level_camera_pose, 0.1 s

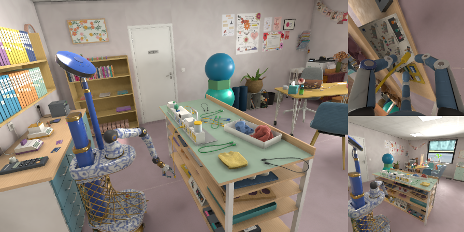R -123 1269 1601, 59 81 7, -63 40 66, 45, tips 0 -30 146, 26 15 147, -26 15 146. Base. Camera 1660, -3 36 93, 100 8 0
R469817650559581507437540566045t500500500i500500500m500500500 B500500500

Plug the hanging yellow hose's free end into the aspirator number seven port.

R470819650559581507437541566044i500499500
